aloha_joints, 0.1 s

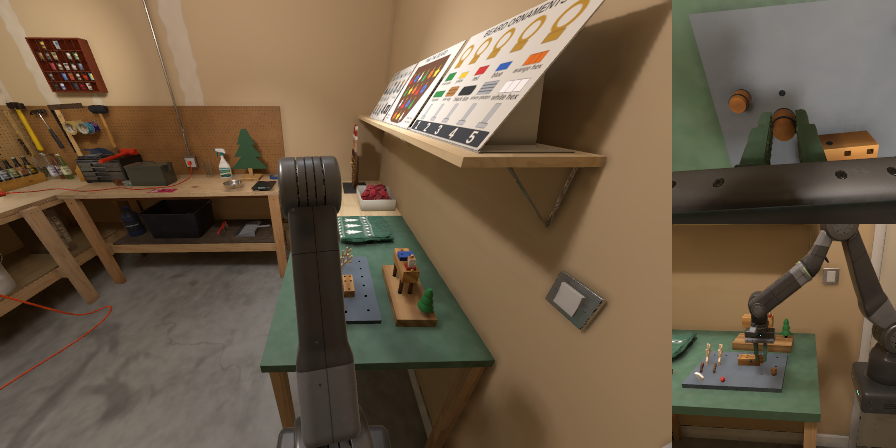R joints -9 39 89 0 52 99, 552 15 88, 0 0 -100, 100 1 0, 21. Torso joints 483. Base. Camera -77 -1 693, 88 -2 -47, -2 -100 0
[-0.161, 0.675, 1.548, 0.005, 0.913, 1.721, 0.19, 0.483, 0.000, 0.000, 0.000]

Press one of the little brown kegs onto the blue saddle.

[-0.103, 0.620, 1.488, 0.005, 1.029, 1.632, 0.00, 0.483, 0.000, 0.000, 0.000]
